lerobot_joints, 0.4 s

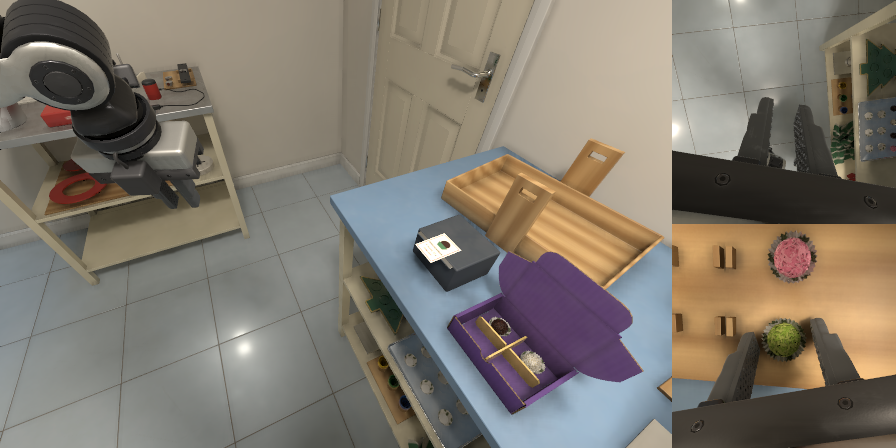R joints 88 76 -123 71 -93 69 -47, 332 -607 27, -22 -22 -95, -72 70 0, 46. L joints 128 62 -123 125 88 -76 72, 412 260 245, 31 6 -95, 19 -98 0, 20. Torso joints 478. Base. Camera 121 9 513, 70 8 -71, 11 -99 0
{"right_j1.pos": 88.4, "right_j2.pos": 76.0, "right_j3.pos": -123.0, "right_j4.pos": 71.2, "right_j5.pos": -93.4, "right_j6.pos": 68.9, "right_j7.pos": -47.1, "right_grip.pos": 42, "left_j1.pos": 128.1, "left_j2.pos": 62.3, "left_j3.pos": -122.6, "left_j4.pos": 125.4, "left_j5.pos": 87.6, "left_j6.pos": -75.8, "left_j7.pos": 71.5, "left_grip.pos": 18, "t1.pos": 477.7, "forward.pos": 0.0, "left.pos": 0.0, "turn_left.pos": 0.0}

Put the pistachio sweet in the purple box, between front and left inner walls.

{"right_j1.pos": 88.4, "right_j2.pos": 76.0, "right_j3.pos": -123.0, "right_j4.pos": 71.2, "right_j5.pos": -93.4, "right_j6.pos": 68.9, "right_j7.pos": -47.1, "right_grip.pos": 36, "left_j1.pos": 128.1, "left_j2.pos": 62.2, "left_j3.pos": -122.6, "left_j4.pos": 125.4, "left_j5.pos": 87.6, "left_j6.pos": -75.8, "left_j7.pos": 71.5, "left_grip.pos": 18, "t1.pos": 477.7, "forward.pos": 0.0, "left.pos": 0.0, "turn_left.pos": 0.0}
